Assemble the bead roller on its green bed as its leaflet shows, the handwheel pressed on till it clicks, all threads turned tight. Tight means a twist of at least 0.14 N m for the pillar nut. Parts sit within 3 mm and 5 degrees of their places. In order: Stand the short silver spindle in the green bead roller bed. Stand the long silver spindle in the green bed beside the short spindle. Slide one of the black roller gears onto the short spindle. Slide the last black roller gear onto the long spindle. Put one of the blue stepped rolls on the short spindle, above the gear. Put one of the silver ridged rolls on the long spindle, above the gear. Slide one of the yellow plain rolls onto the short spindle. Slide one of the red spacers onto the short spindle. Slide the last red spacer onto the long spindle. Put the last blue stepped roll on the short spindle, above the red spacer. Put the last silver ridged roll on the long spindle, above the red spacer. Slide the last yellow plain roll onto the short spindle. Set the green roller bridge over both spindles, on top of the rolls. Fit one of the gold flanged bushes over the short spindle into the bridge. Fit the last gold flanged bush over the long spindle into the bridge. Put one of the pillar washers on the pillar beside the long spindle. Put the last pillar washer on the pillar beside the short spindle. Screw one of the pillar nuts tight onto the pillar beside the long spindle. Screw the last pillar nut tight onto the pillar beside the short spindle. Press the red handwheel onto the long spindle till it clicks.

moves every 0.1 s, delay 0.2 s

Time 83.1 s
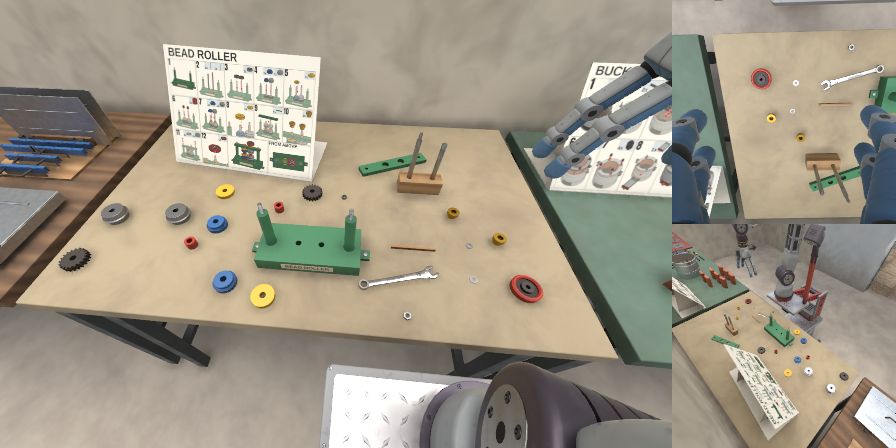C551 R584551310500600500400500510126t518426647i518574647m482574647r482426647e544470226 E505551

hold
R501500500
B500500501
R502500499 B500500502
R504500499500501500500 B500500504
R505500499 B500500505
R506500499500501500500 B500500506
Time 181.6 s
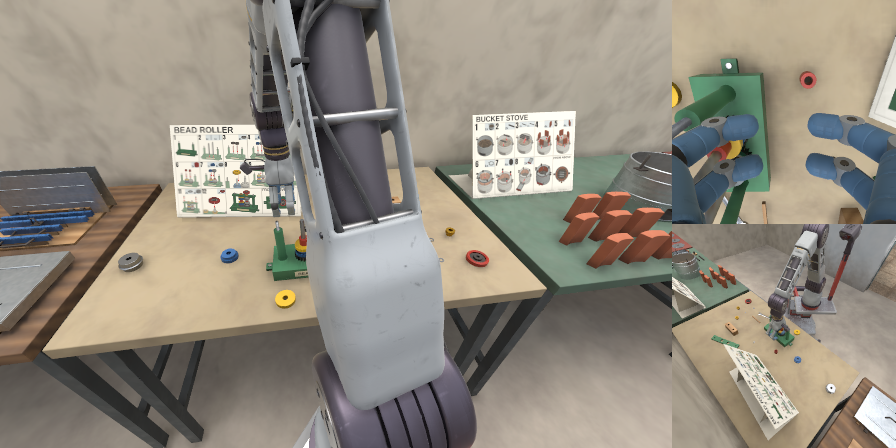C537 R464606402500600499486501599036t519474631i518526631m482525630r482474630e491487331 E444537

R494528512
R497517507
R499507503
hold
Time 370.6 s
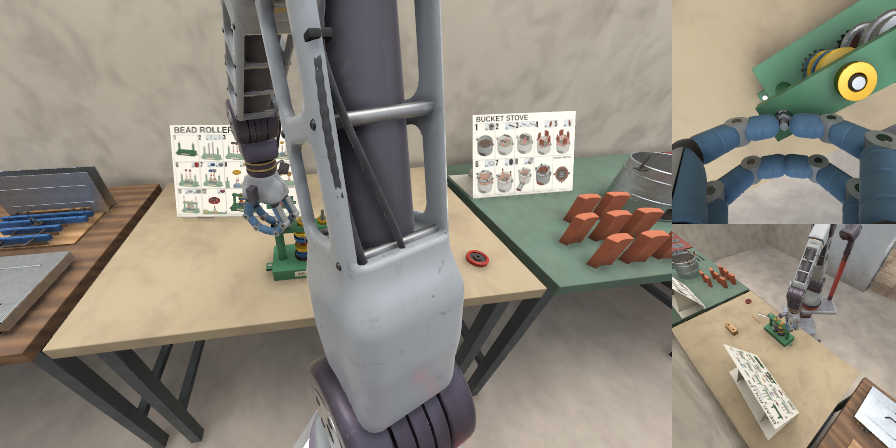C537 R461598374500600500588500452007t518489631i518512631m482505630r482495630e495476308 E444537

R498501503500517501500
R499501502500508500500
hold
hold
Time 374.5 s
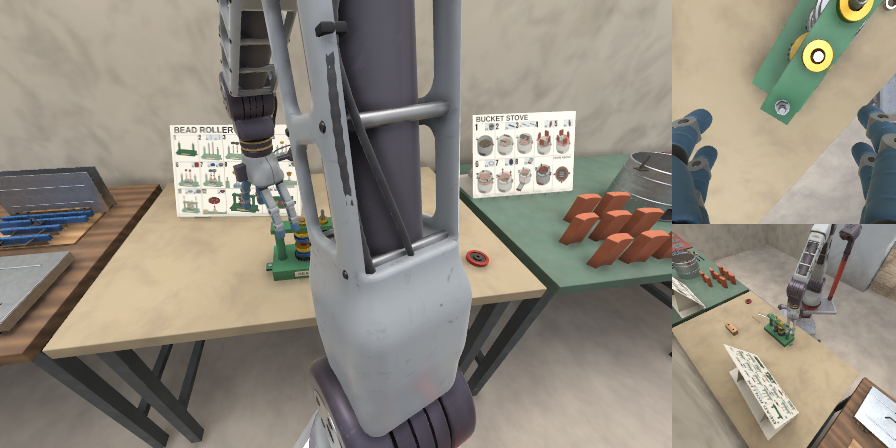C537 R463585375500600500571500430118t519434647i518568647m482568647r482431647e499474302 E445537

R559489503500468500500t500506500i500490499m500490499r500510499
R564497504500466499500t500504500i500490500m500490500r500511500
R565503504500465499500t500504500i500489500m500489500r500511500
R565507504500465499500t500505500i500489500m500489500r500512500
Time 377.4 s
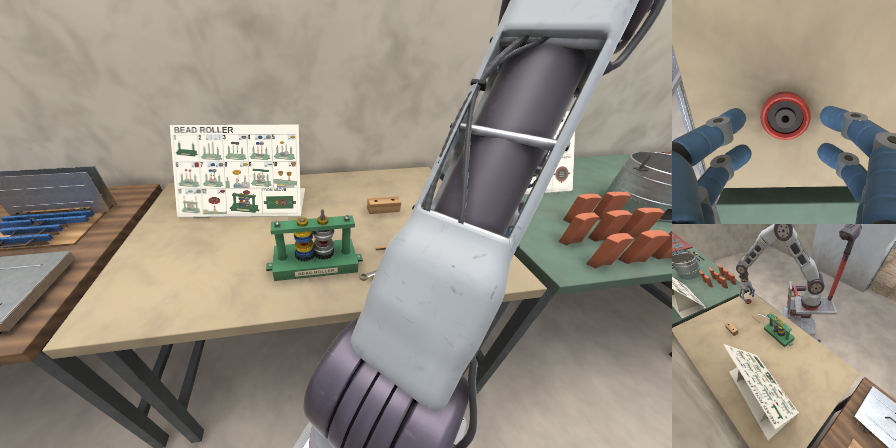C537 R597619383500600500486500599062t519460647i518539646m482539646r482461647e553493329 E444537

R500517500
R500517500
R500515500
R500513500
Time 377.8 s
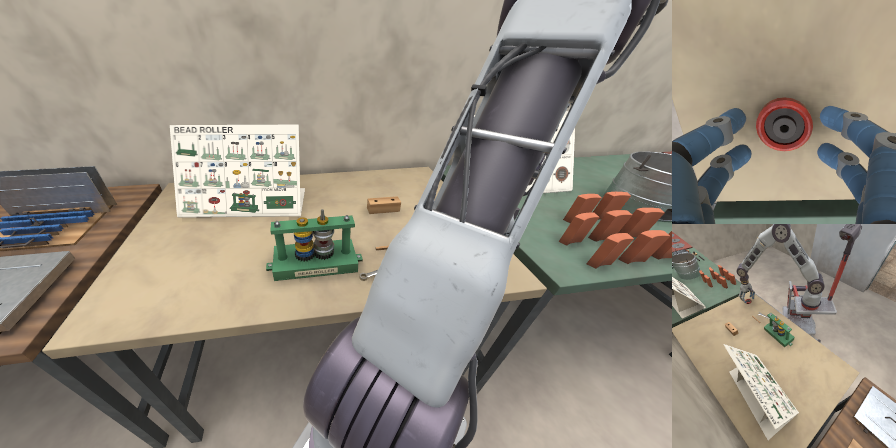C537 R597625383500600500486500599062t519460647i518539646m482539646r482461647e555496331 E444537

R500510500
R500506500
hold
hold
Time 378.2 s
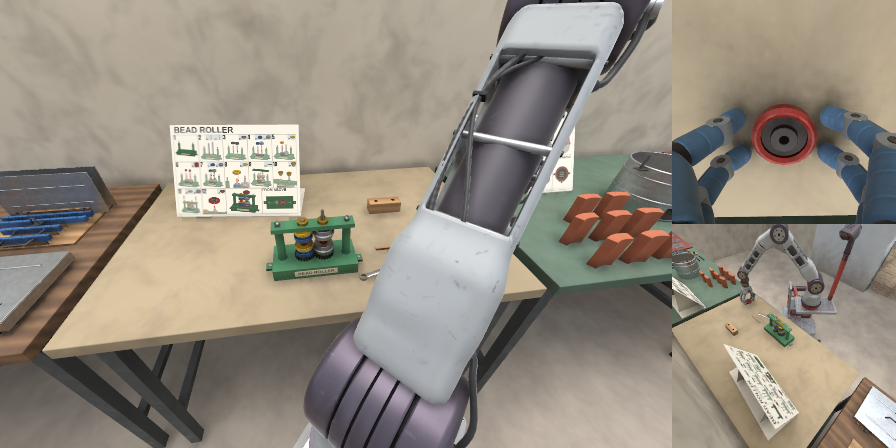C537 R597629383500600500486500599062t519460647i518539646m482539646r482461647e556497333 E444537

Rt500503500i500497500m500497500r500504500
Rt500505500i500495500m500495500r500505500
Rt500505500
Rt500505500i500495500m500495500r500505500
Rt500505500i500495500m500495500r500505500
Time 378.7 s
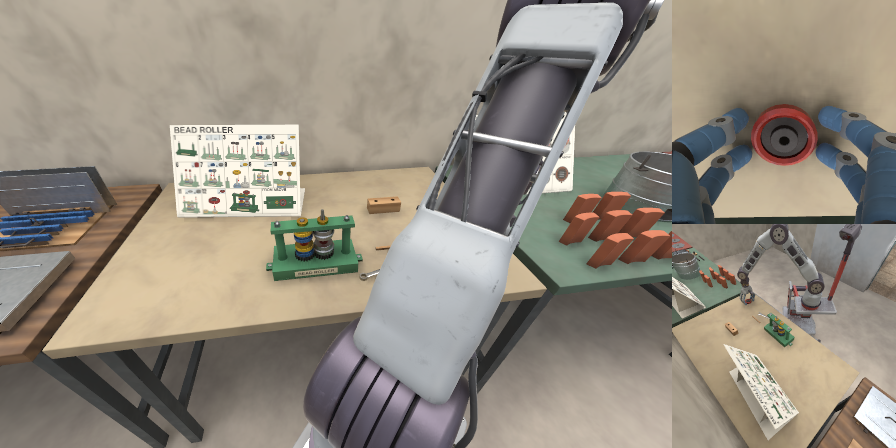C537 R597629383500600500486500599055t519464647i518536646m482535646r482463647e556497333 E444537

Rt500505500i500495500m500495500r500505500
Rt500505500i500495500m500495500r500505500
Rt500505500i500495500m500495500r500505500
Rt499500500m500501500r500505500
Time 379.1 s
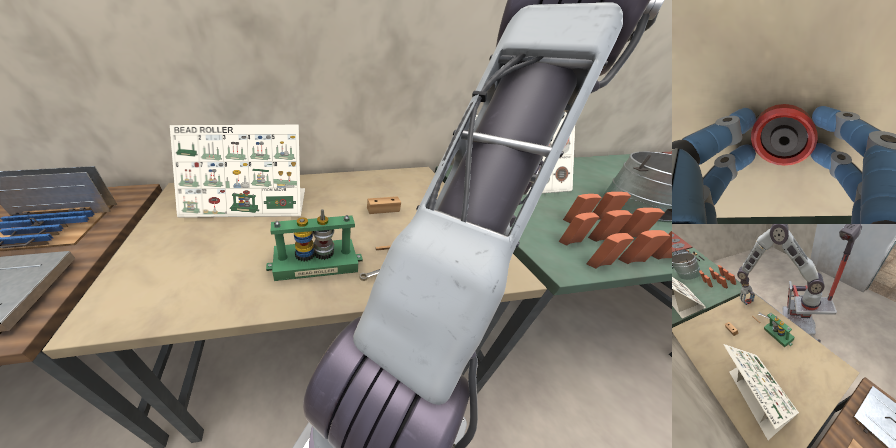C537 R597629383500600500486500599045t519470647i518531646m482531646r482466647e556497333 E444537

Rt500499500i500501500m500501500r500505500
Ri500501500r500505500
Rr500505500
Rt500509498i500488498m500488498r500512498
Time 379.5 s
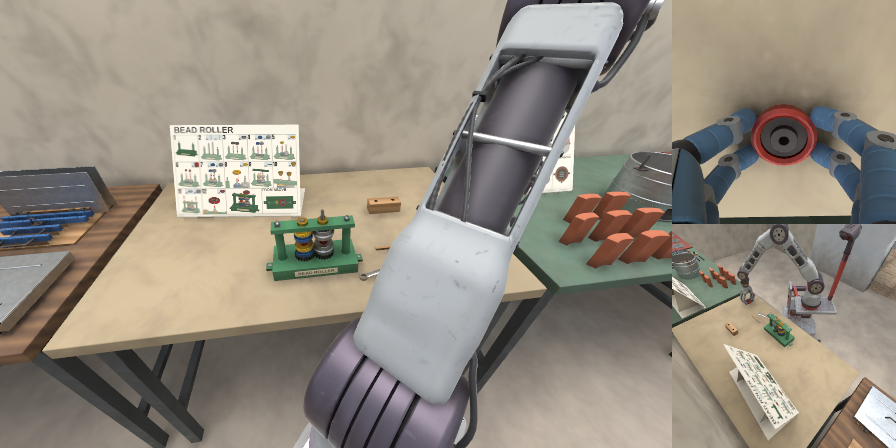C537 R597629383500600500486500599046t518469647i518531646m482532646r482469647e556497333 E444537

Rt500525491i500465487m500465487r500534487
Rt500538482i500448471m500448472r500551471
Rt500540479i500446466m500446466r500554465
R500497500m500447467
R500490500r500553467
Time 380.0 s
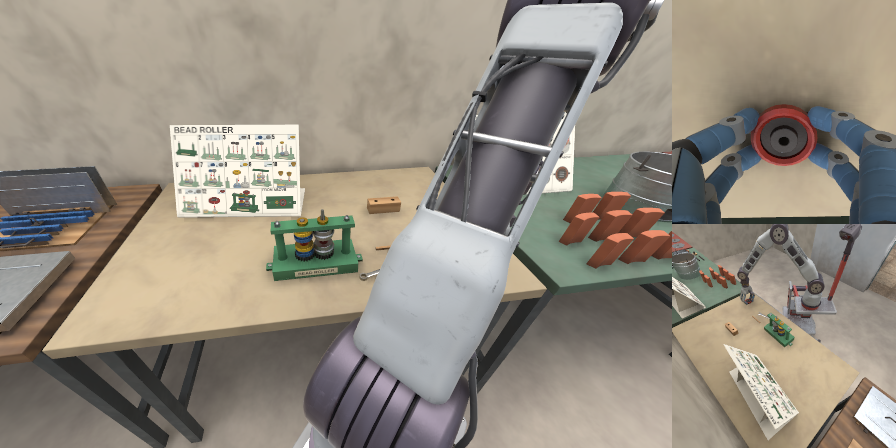C537 R597630383500600500486500599038t519473646i518528646m482528646r482472646e556498333 E444537

R493479500t498537481
R481469500
R466464500
R452464500
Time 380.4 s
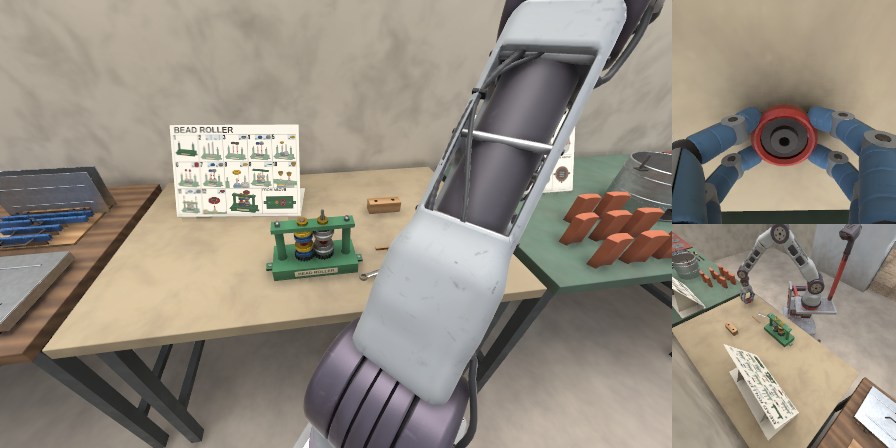C537 R595624383500600500486500599037t520474645i518528646m482528646r482473645e552493330 E444537

R444466500
R440469499
R439472499
R438474500
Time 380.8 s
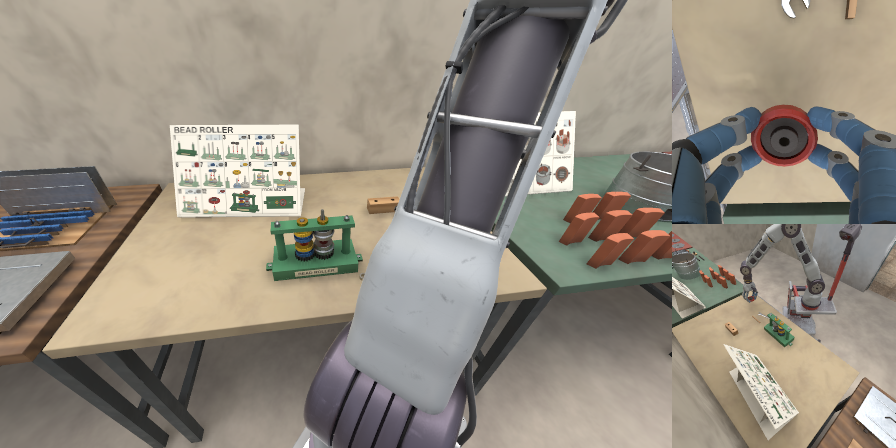C537 R575609383500600500486500599037t520474645i518527646m482528646r482473645e536483321 E444537

R438475500
R437476500
R437477500
R436478500
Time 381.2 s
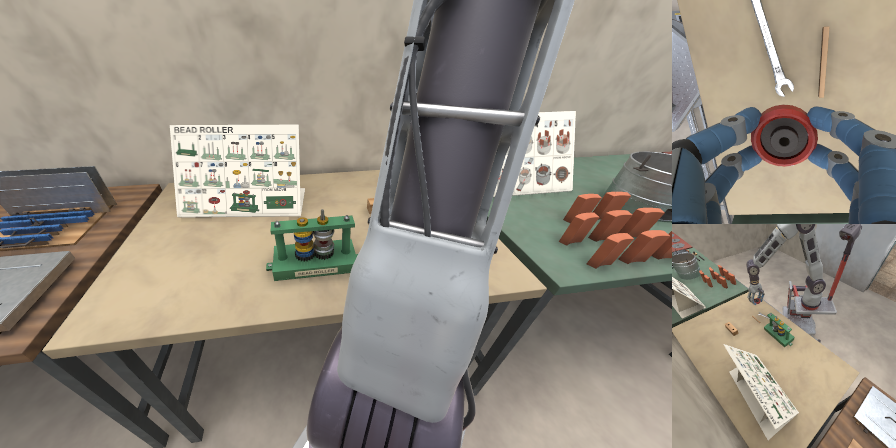C537 R549599383500600500486500599037t520474645i518527646m482528646r482473645e523476312 E444537

R436478500
R436478500
R440480500
R445483500
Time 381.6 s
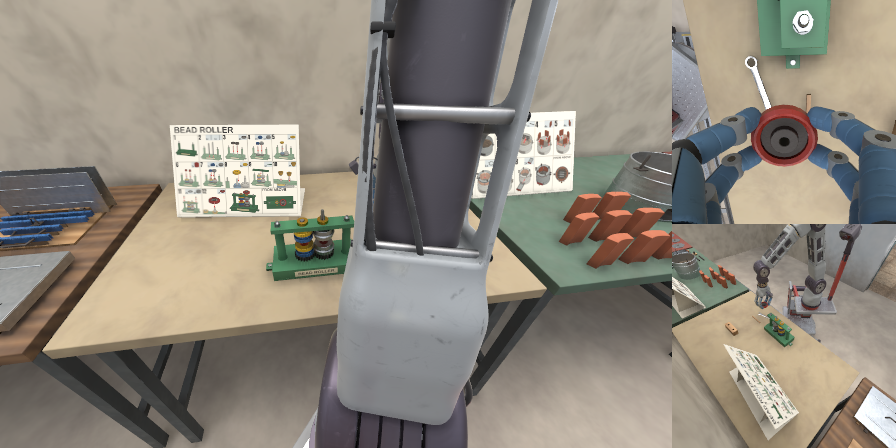C537 R522589383500600500486500599037t520474645i518527646m482528646r482473645e513473304 E444537

R457487500
R471491501
R484495501
hold
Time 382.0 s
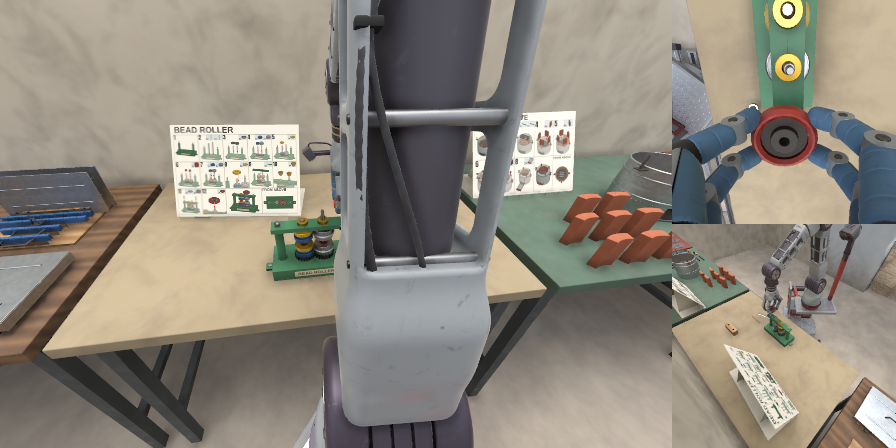C537 R502583383500600500486500599037t520474645i518527646m482528646r482473645e509473301 E444537

R499499500
R500499500
hold
R497500500
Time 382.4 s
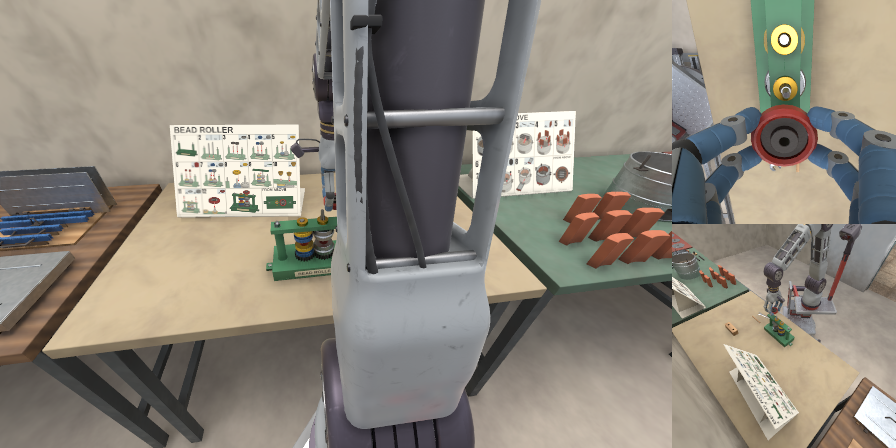C537 R499582383500600500486500599037t520474645i518527646m482528646r482473645e509473301 E444537

R491501500
R484503499
R480505499i501447466m501447467r501553467
R482507499
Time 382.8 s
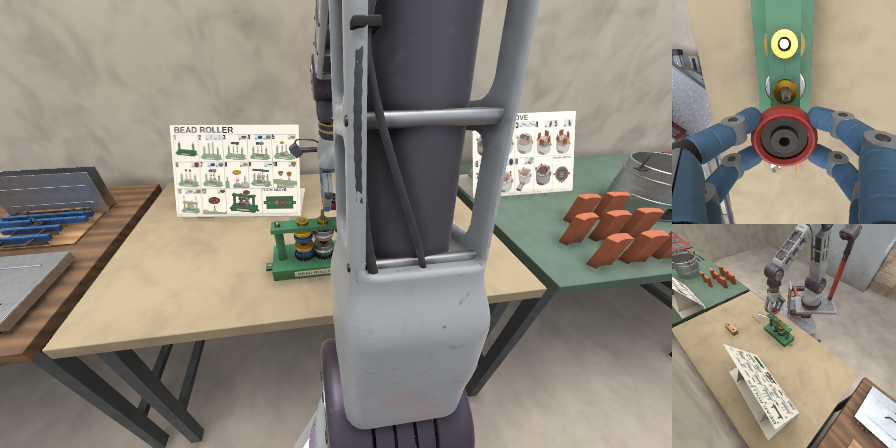C537 R496583383500600500486500599037t520474645i518527646m482528646r482473645e508473302 E444537

R491509499
R498509499t498536482i501447466m501447467r501553467
R500509499i501447466m501447467r501553467
R500509499i501447466m501447467r501553467
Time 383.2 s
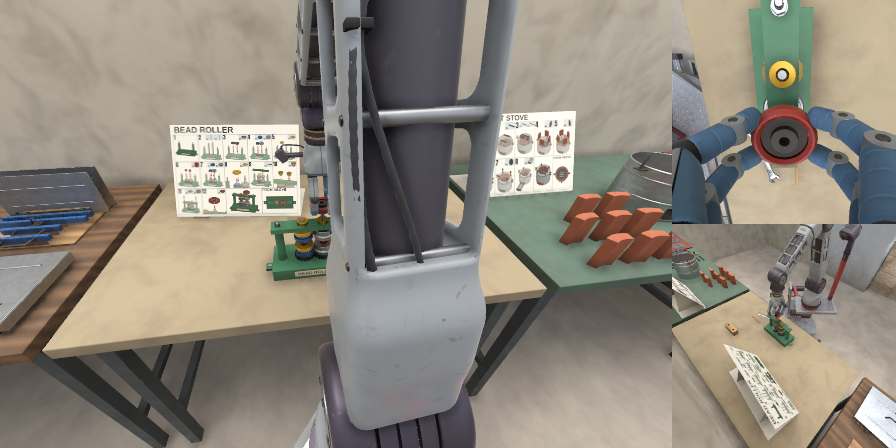C537 R491586382500600500486500599037t520474645i518527646m482528646r482473645e506473304 E444537

R500509499i501447466m501447467r501552468
R500509499i501447466m501447467r501552468
R500509499i501447466m501447467r501552468
R500511500500499500500i501447466m501447467r501552468
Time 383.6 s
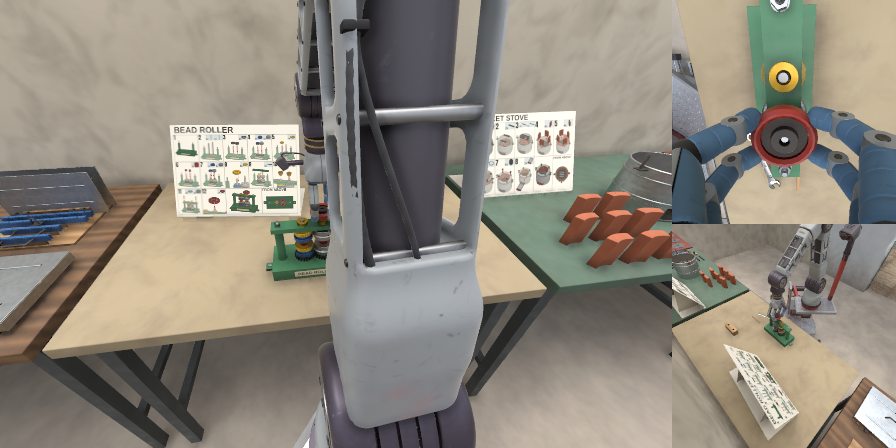C537 R491590382500600500486500599037t519474645i518527645m482528645r482473645e506474305 E444537

R500514500t499538481i500448468m500447468
R500515499
hold
hold
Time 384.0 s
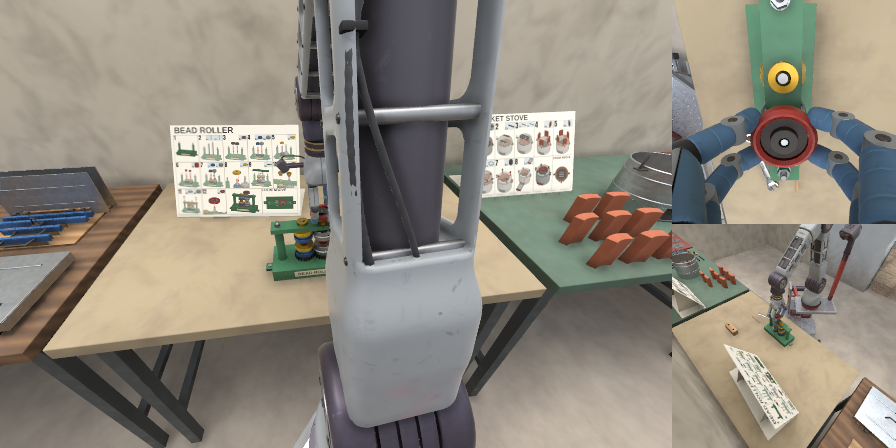C537 R490591382499600501485499599037t520474645i518527645m482528645r482473645e506474306 E444537

R500508499
R500503499
R500499499
R500494499
hold
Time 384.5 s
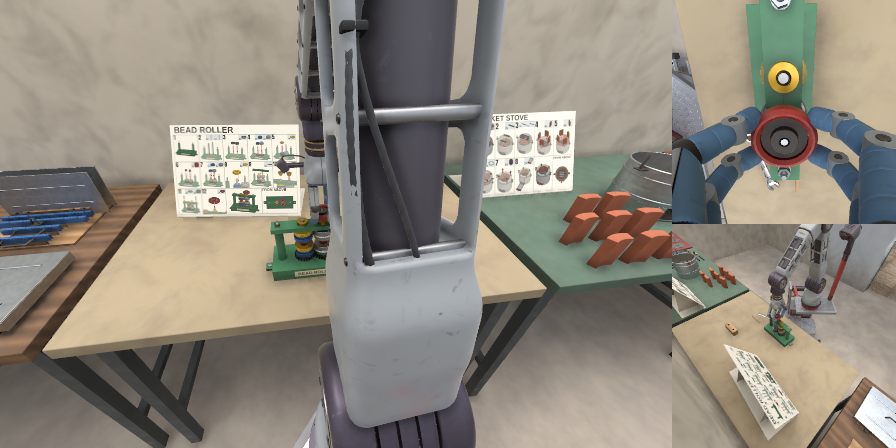C537 R491590382500600500485500599036t520475645i518527645m482528645r482473645e506474305 E444537

hold
R500498500
hold
hold
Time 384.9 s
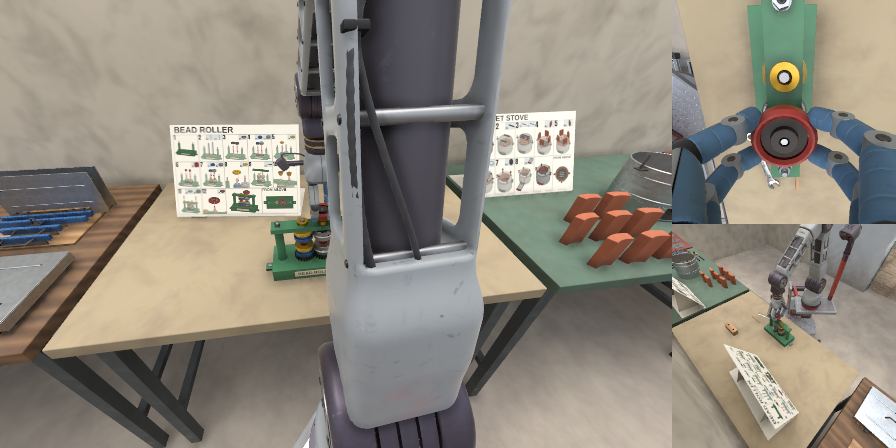C537 R491589382500600500485500599036t520475645i518527645m482528645r482473645e506474304 E444537

R500502500
R500504500
R500503500
hold
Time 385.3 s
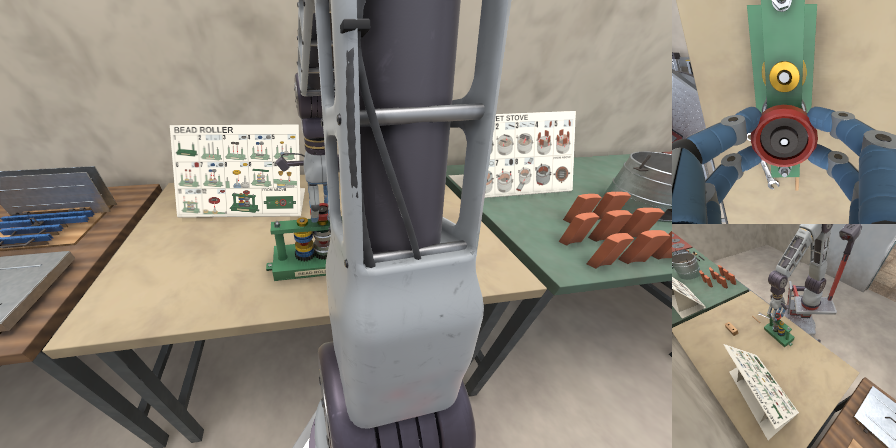C537 R491590382500600500485500599036t520475645i518527645m482528645r482473645e506474305 E444537

hold
R500500500t499520493i500469489m500470489r500530489
Rt500499500i500499500m500499500r500501500
Ri500500501m500500501r500500501
Ri500500499
Rt500501500i500500499m500499500r500501500
Rt500500499i500500499m500500499r500501499
Rt500496500i500504500m500503499r500497499
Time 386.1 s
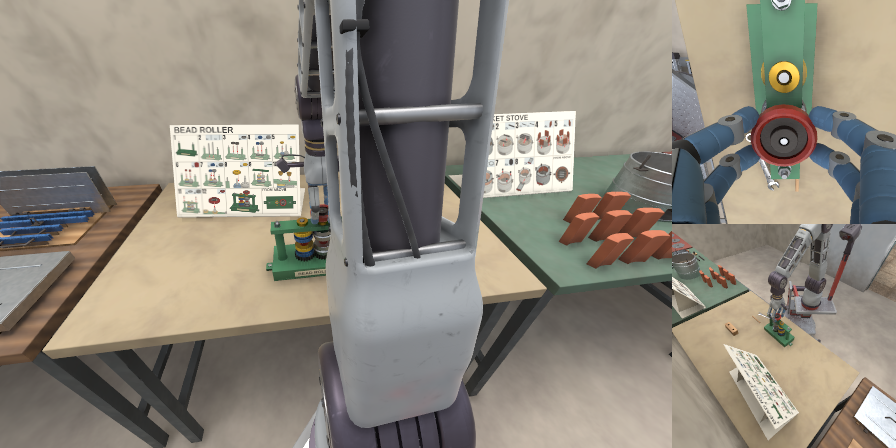C537 R491590382500600500485500599042t520472646i518530645m482531646r482470646e506474305 E444537

Rt499490501i500509501m500508500r500491500
Rt498487501i500511501m500511500r500489500
Rt498492501i500507501m500507501r500492501
Rt499497500m500503500r500497500
hold
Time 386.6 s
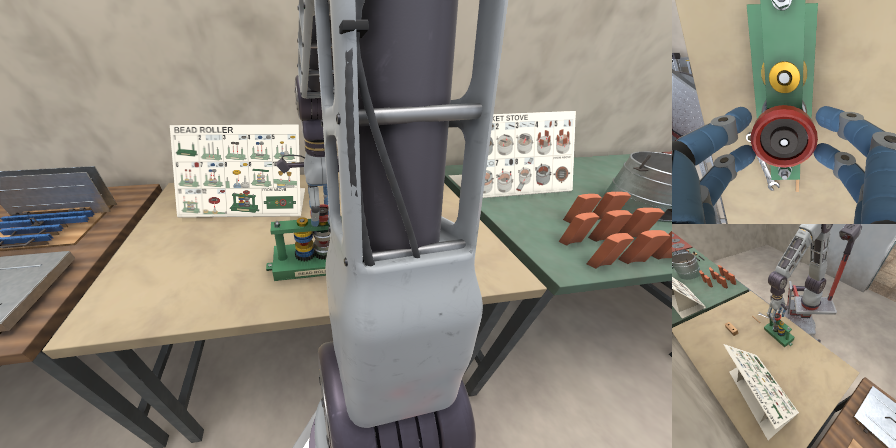C537 R491590382500600500485500599061t519461646i518539646m482539646r482462646e506474305 E444537

Rt500501500i500499500m500499500r500501500
R500499500
R500496500
R500490500
R500480500
R500467500
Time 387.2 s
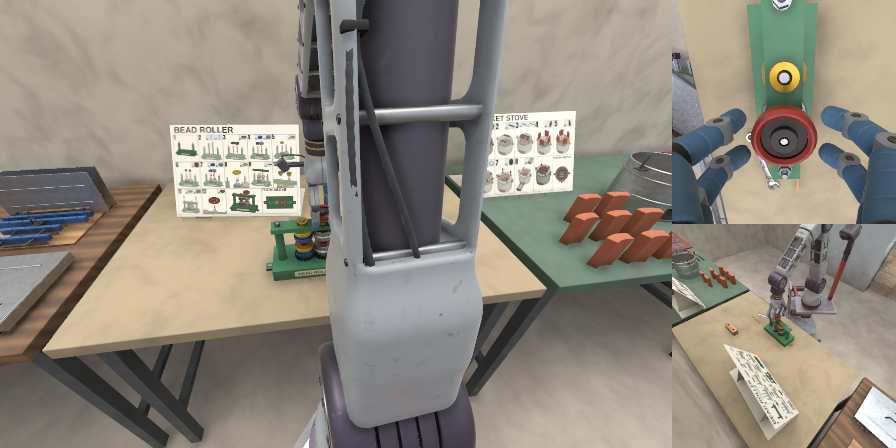C537 R491589382500600500485500599063t518461646i518539647m482540646r482461646e506474304 E444537

R500459499
R500457499
R500464500
R500474500
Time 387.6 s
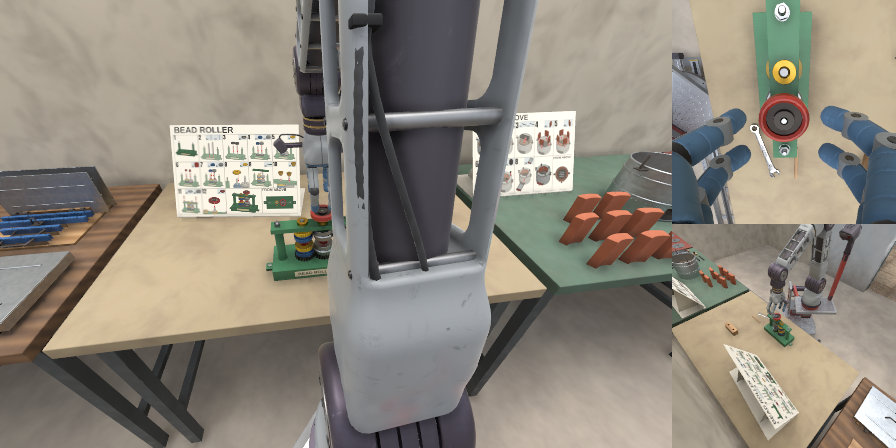C537 R491575382499600500485500599062t518461646i518539647m482540646r482461646e508472297 E444537

R500486500
R500494500
hold
hold
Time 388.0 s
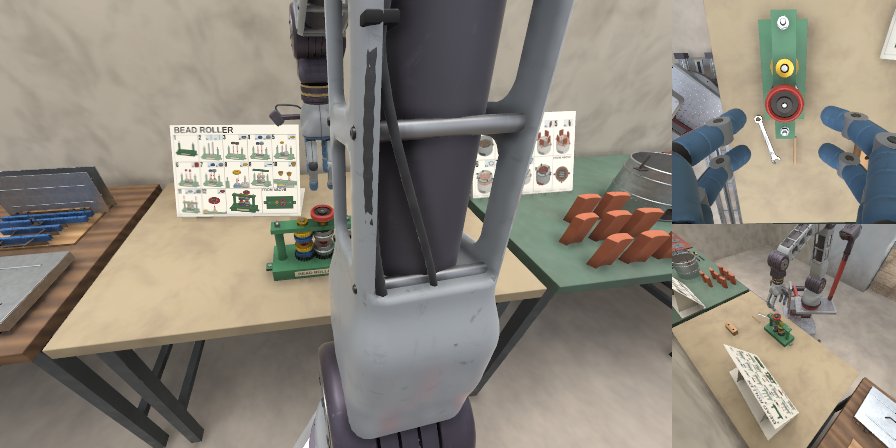C537 R491565382499600500485500599062t518461646i518539647m482540646r482461646e508471294 E444537

hold
hold
hold
hold
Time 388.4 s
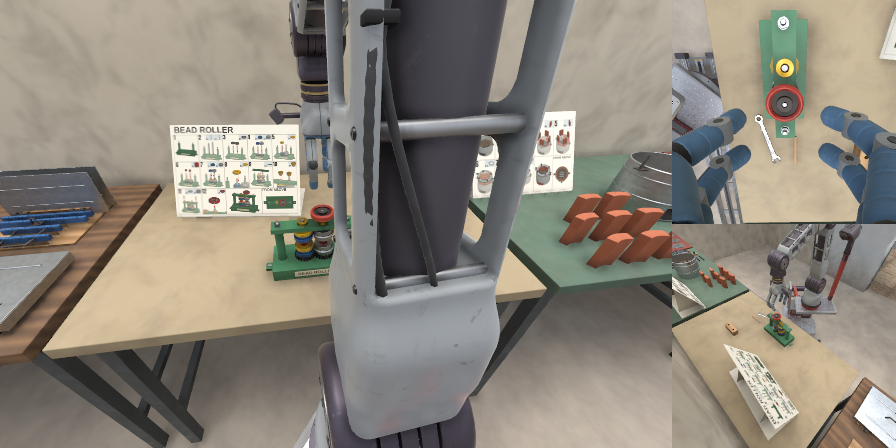C537 R491565382499600500485500599062t518461646i518539647m482540646r482461646e508471294 E444537

hold
hold
hold
hold
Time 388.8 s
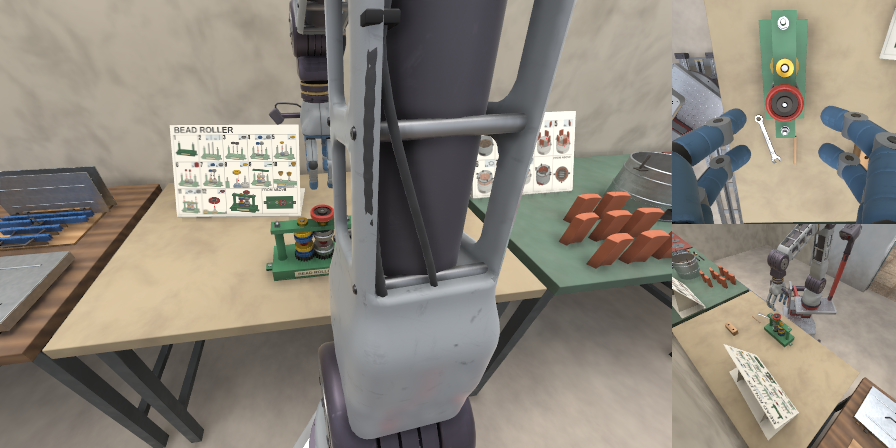C537 R491565382499600500485500599062t518461646i518539647m482540646r482461646e508471294 E444537

done
